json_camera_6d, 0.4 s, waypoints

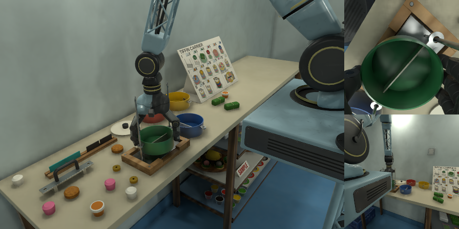R -60 79 1000, 4 90 44, -100 1 8, 127, tips 0 -76 176, 30 68 178, 0 75 179, -30 67 178. Base. Camera 592, -4 -89 -45
{"arm": {"position": [-0.060, 0.079, 1.000], "rotation": [-0.064, 0.440, -0.896, -0.997, 0.008, 0.076], "gripper": 0.127, "thumb": [0.000, -0.076, 0.176], "index": [0.030, 0.068, 0.178], "middle": [0.000, 0.075, 0.179], "ring": [-0.030, 0.067, 0.178]}, "base": [0.000, 0.000, 0.000]}

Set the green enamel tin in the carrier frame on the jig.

{"arm": {"position": [-0.059, 0.088, 1.004], "rotation": [-0.064, 0.442, -0.895, -0.997, 0.006, 0.074], "gripper": 0.112, "thumb": [0.000, -0.063, 0.178], "index": [0.030, 0.059, 0.179], "middle": [0.000, 0.068, 0.180], "ring": [-0.030, 0.059, 0.179]}, "base": [0.000, 0.000, 0.000]}
